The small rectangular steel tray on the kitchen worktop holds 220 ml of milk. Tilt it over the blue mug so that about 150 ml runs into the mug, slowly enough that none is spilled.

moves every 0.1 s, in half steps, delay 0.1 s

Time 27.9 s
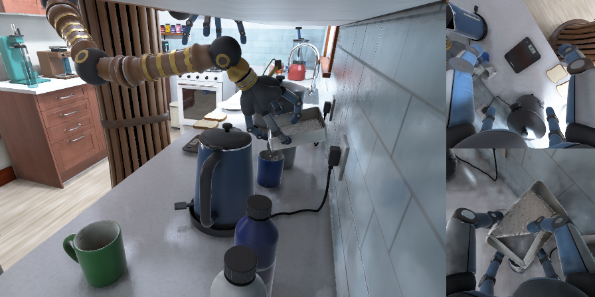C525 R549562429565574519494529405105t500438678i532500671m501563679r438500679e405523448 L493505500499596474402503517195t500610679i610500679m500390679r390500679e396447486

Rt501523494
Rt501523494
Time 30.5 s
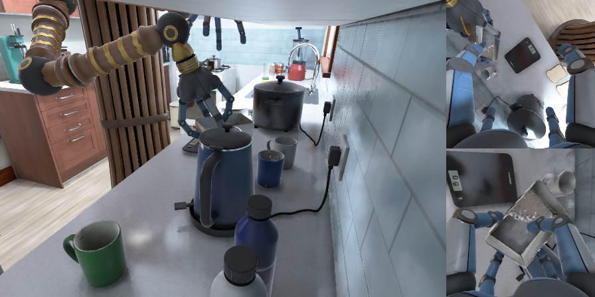C525 R493563431534593516542500409105t500438678i532500671m501563679r438500679e370528434 L493505500499596474402503517195t500610679i610500679m500390679r390500679e396447486

R446510476496466502500t501523494e470492487
R447512475499466502500t501523494
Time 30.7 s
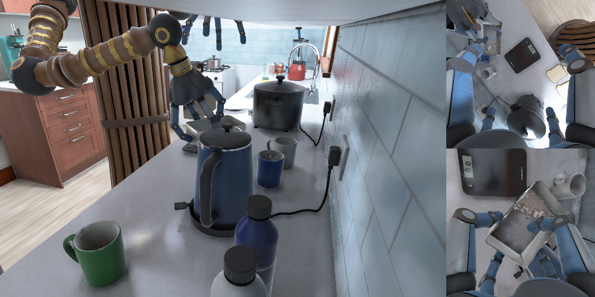C525 R487565429532593518553499415105t500438678i532500671m501563679r438500679e366527433 L493505500499596474402503517195t500610679i610500679m500390679r390500679e396447486

R448514473501466503500t501523494
R449514471501466503500t501523494
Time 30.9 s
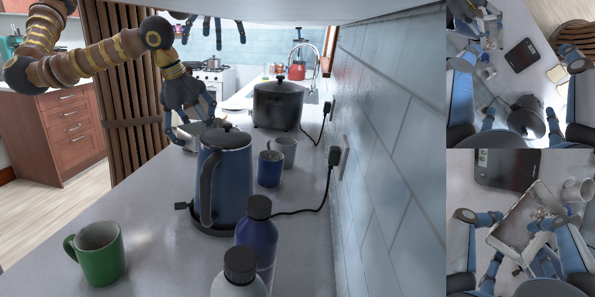C525 R481566425528593522564499423105t500438678i532500671m501563679r438500679e363527432 L493505500499596474402503517195t500610679i610500679m500390679r390500679e396447486

R451516472500466500500t501523494
R452518471500466500500t501523494
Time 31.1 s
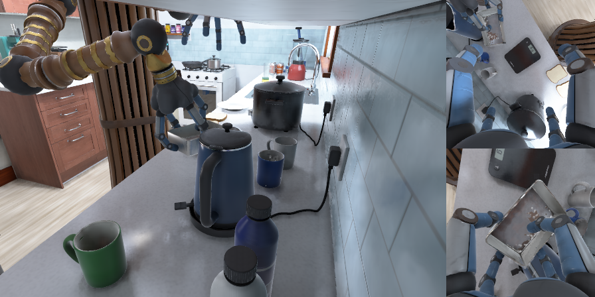C525 R476568422525593526573499432105t500438678i532500671m501563679r438500679e360527431 L493505500499596474402503517195t500610679i610500679m500390679r390500679e396447486

R449522471499466502500t501523494
R448524470499466502500t501523494e483486489
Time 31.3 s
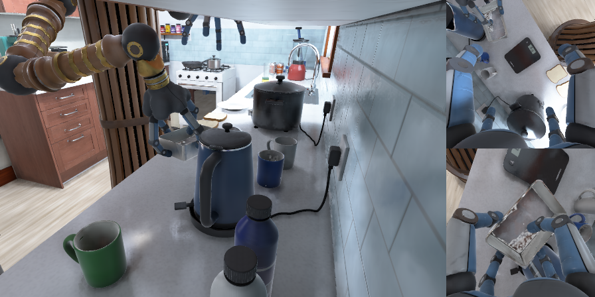C525 R470571419522593529582499442105t500438678i532500671m501563679r438500679e358526430 L493505500499596474402503517195t500610679i610500679m500390679r390500679e396447486

R443528470502466501500t501523494e482486491
R440532467502468501500t501523494e482494495
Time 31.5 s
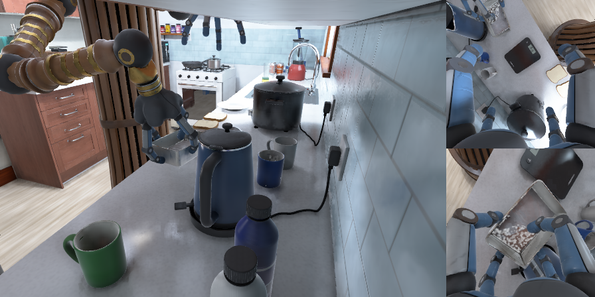C525 R464574415517593532589499454105t500438678i532500671m501563679r438500679e355525429 L493505500499596474402503517195t500610679i610500679m500390679r390500679e396447486

R444542472499472502500t501523494e481502499
R452550478499480502500t501523494e484508502
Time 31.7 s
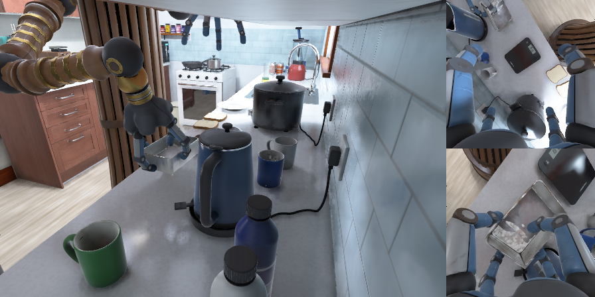C525 R457579412514593533593499464105t500438678i532500671m501563679r438500679e352526429 L493505500499597474402503517195t500610679i610500679m500390679r390500679e396447486

R472556488499488502500t501523494e494514508
R491560499t501523494e507518512
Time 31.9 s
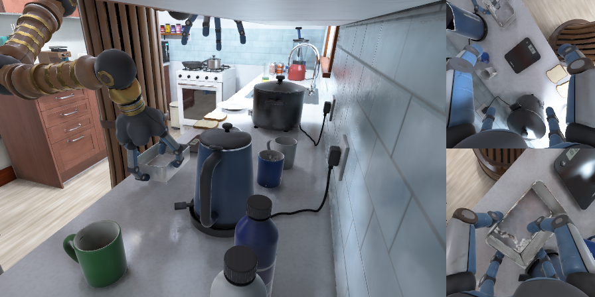C525 R453586410512593534595499469105t500438678i532500671m501563679r438500679e351528430 L493505500499596474402504517195t500610679i610500679m500390679r390500679e396447486

R501548503t501523494e508514510
R502534504t501523494e507510507
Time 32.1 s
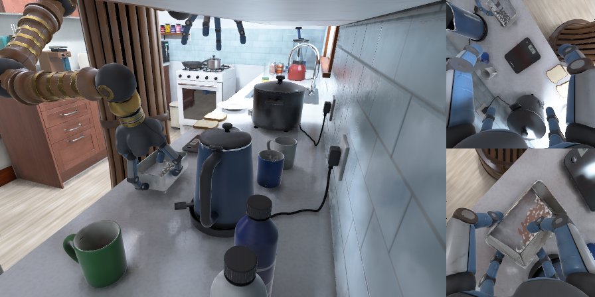C525 R453592410511593534595500469105t500438678i532500671m501563679r438500679e351530432 L493505500499596474402503517195t500610679i610500679m500390679r390500679e396447486

R501516503t501523494e505504503
R501506503t501519496m496471492r523500495
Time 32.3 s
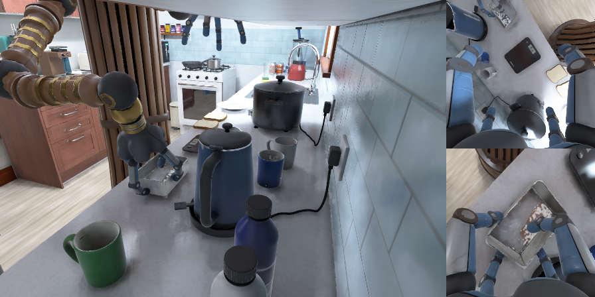C525 R453594410511593534595500469105t500438678i532500671m501563679r438500679e351530432 L493505500499596474402503517195t500610679i610500679m500390679r390500679e396447486

Rt500507499m497488498r509500499
Rt500499500m499500500r499500500
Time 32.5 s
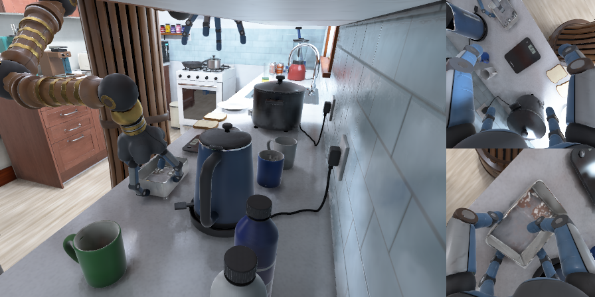C525 R453594410511593534595500469106t500438678i532500671m502563679r438500679e352530432 L493505500499597474402504517195t500610679i610500679m500390679r390500679e396447486

Rt500499500i501500500m499501500
Rt500498500i503500500m499501500r498500500
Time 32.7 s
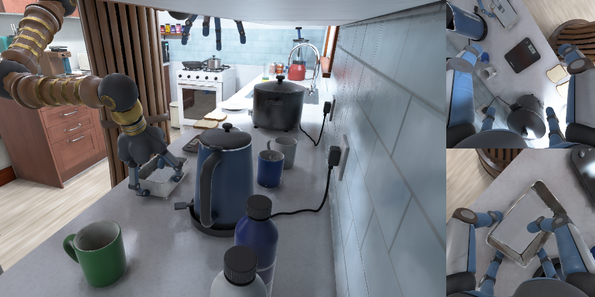C525 R453594410511593534595500469109t500436678i532500671m501565679r436500679e352530432 L493505500499597474402504517195t500610679i610500679m500390679r390500679e396447486

Rt500498500i504500500m499502500r498500500
Rt500495500i508500502m499504500r495500500
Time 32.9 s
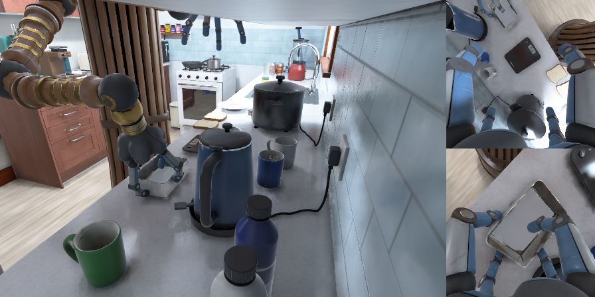C525 R453594410511594534595500469111t500435678i534500671m501566679r435500679e351530432 L493505500499597474402503517195t500610679i610500679m500390679r390500679e396447486

Rt500490500i524500506m499510500r490500500
Rt500492500i531500507m500508500r492500500
